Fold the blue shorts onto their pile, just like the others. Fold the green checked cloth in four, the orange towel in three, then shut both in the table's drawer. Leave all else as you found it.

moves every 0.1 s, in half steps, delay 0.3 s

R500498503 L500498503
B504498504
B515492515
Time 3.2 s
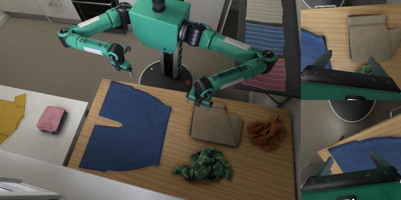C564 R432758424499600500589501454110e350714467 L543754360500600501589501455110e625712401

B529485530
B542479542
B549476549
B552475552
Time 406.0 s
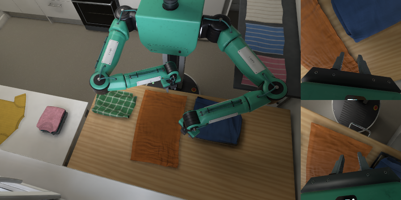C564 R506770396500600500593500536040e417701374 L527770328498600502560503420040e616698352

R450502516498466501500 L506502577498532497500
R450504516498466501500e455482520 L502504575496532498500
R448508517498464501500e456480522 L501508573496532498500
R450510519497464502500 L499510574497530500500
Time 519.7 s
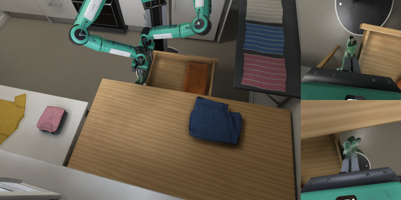C564 R454796444488599494404489524005e387687441 L465797490490599502597510477003e555710468

R550514491501502512500 L550516491503500510500e563496509
R550516491501500512500 L552516490503500510500e561494510
R550516491500500510500 L552516490503500510500
R549516489500502510500 L549518489503500510500
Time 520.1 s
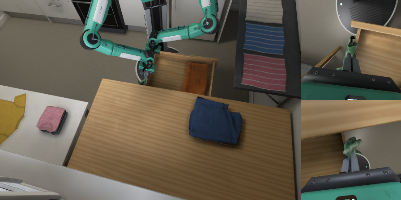C564 R464801442480598495405482525005e401692436 L475802488482598504595519477003e568710470

R549516489500502510500 L549518489503500510500
R551518488500500510500 L551518488501500509500
R551518488 L552518490502500506500
R551518488499500506500 L552518490501500504500e540486508
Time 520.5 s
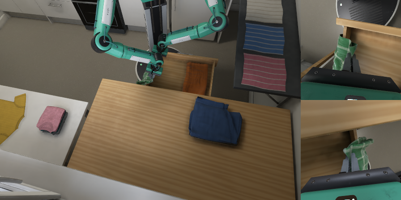C564 R474805439472596496407474526005e415696434 L485806485474596506594526477003e581709472

R549518489 L551518488501500504500
R550518491498500504500 L549520489
R549520489 L550520491502498503500e538500522
R551520488498500501500 L550520491e542508531
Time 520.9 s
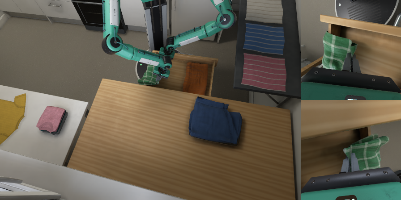C564 R484809436466594496409469526005e429701435 L496810483470595507592531478003e591708476

R551518488498500501500 L551518488500500503500e539502526
R552516490500500503500 L549516489500500503500
R551514488 L551516488501500504500
R549514489500500503500 L548516488e532494517
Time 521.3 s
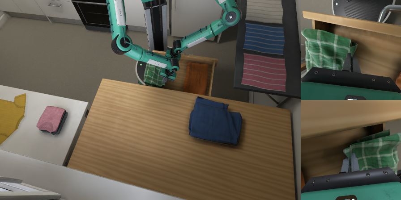C564 R495813434464593495409467526005e441705438 L506814480467594508592533479003e599707480

R545512490500500503500 L545512490502500503500e532502524
R540510491500500503500 L540510494
R530506493 L530506493500500503500
R519504496498500501500 L518504497
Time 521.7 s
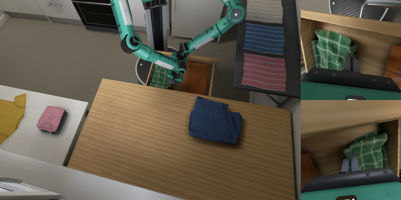C564 R506817432462593496410465526005e453709443 L517818478465593508591536478003e606706484

R508500497 L509500499
R503498500500500500500
L498498501
hold
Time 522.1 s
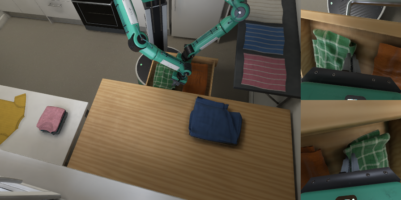C564 R513819430460592496411463527005e462712447 L524820476463593508590537478003e610706487

hold
hold
R497500500 L497498502
R496500498 L494498502
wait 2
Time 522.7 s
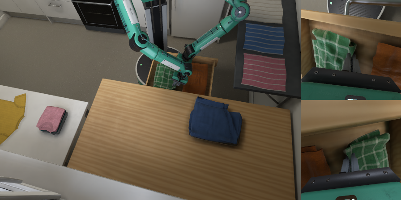C564 R513819430460592496411463527005e462712448 L524820476464593508590537478003e610705487

hold
R501502502 L506504501501500502500
R506504501 L509508499
R505504504 L507506500
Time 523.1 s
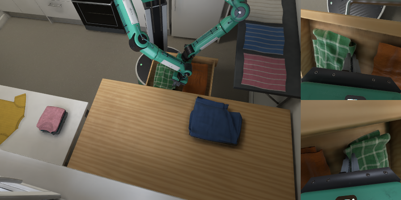C564 R513819429460592496411463527005e462712448 L524820476464593508590537478003e610706487

hold
hold
hold
R497498500500502500524 L498498501502500499525
